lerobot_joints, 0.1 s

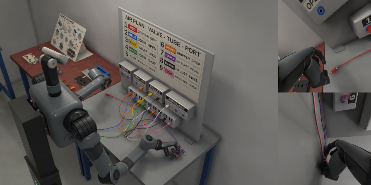R joints 3 26 -28 81 -46 -55 44, 577 -359 5, 19 -71 -67, 97 6 22, 2, tips 17 33 107, 25 58 107, 6 45 64, -13 42 57. L joints 3 13 0 106 -10 -76 29, 545 373 91, 0 9 -100, -89 -45 -4, 9, tips 17 -29 108, 26 -64 109, 6 -44 75, -13 -40 67. Torso joints 762. Base. Camera -334 -1164 1485, 47 61 -63, 79 -61 0
{"right_j1.pos": 3.5, "right_j2.pos": 26.5, "right_j3.pos": -28.3, "right_j4.pos": 81.5, "right_j5.pos": -46.4, "right_j6.pos": -55.1, "right_j7.pos": 44.1, "right_grip.pos": 2, "right_thumb_x.pos": 16.6, "right_thumb_y.pos": 32.9, "right_thumb_z.pos": 106.7, "right_index_x.pos": 25.0, "right_index_y.pos": 58.3, "right_index_z.pos": 107.1, "right_middle_x.pos": 5.6, "right_middle_y.pos": 45.0, "right_middle_z.pos": 63.6, "right_ring_x.pos": -13.5, "right_ring_y.pos": 42.0, "right_ring_z.pos": 56.7, "left_j1.pos": 3.1, "left_j2.pos": 12.5, "left_j3.pos": 0.2, "left_j4.pos": 106.3, "left_j5.pos": -9.9, "left_j6.pos": -76.5, "left_j7.pos": 28.9, "left_grip.pos": 9, "left_thumb_x.pos": 17.3, "left_thumb_y.pos": -28.7, "left_thumb_z.pos": 107.6, "left_index_x.pos": 25.5, "left_index_y.pos": -64.0, "left_index_z.pos": 109.1, "left_middle_x.pos": 5.6, "left_middle_y.pos": -43.7, "left_middle_z.pos": 74.9, "left_ring_x.pos": -13.1, "left_ring_y.pos": -40.2, "left_ring_z.pos": 66.6, "t1.pos": 762.4, "forward.pos": 0.0, "left.pos": 0.0, "turn_left.pos": 0.0}

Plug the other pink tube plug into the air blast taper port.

{"right_j1.pos": 3.4, "right_j2.pos": 26.7, "right_j3.pos": -28.6, "right_j4.pos": 80.7, "right_j5.pos": -47.2, "right_j6.pos": -54.5, "right_j7.pos": 44.9, "right_grip.pos": 0, "right_thumb_x.pos": 17.7, "right_thumb_y.pos": 34.8, "right_thumb_z.pos": 105.8, "right_index_x.pos": 25.1, "right_index_y.pos": 55.8, "right_index_z.pos": 106.9, "right_middle_x.pos": 5.6, "right_middle_y.pos": 45.0, "right_middle_z.pos": 63.5, "right_ring_x.pos": -13.2, "right_ring_y.pos": 41.2, "right_ring_z.pos": 57.1, "left_j1.pos": 4.4, "left_j2.pos": 13.7, "left_j3.pos": 1.6, "left_j4.pos": 98.9, "left_j5.pos": -9.4, "left_j6.pos": -73.3, "left_j7.pos": 38.3, "left_grip.pos": 9, "left_thumb_x.pos": 17.2, "left_thumb_y.pos": -28.2, "left_thumb_z.pos": 107.6, "left_index_x.pos": 25.5, "left_index_y.pos": -64.4, "left_index_z.pos": 108.9, "left_middle_x.pos": 5.6, "left_middle_y.pos": -43.9, "left_middle_z.pos": 74.6, "left_ring_x.pos": -13.2, "left_ring_y.pos": -40.3, "left_ring_z.pos": 66.3, "t1.pos": 762.7, "forward.pos": 0.0, "left.pos": 0.0, "turn_left.pos": 0.0}
